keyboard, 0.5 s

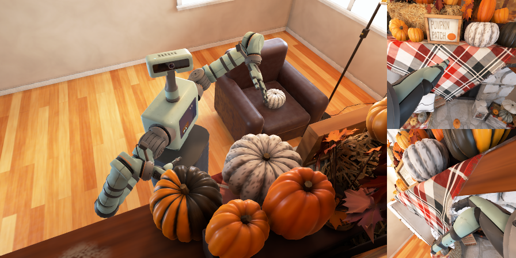R -44 697 427, 78 33 53, 55 5 -84, 81, tips 13 -10 103, 18 89 104, 3 90 105. L 180 623 724, -55 69 -47, -68 -5 73, 25, tips 47 -87 63, 22 -121 81, 3 -128 86. Camera 2209, -2 75 66, 100 3 0

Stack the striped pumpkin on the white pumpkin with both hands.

R> a80 r74 s33 e13 l4 L> a71 r9 s68 k13 e7 j11
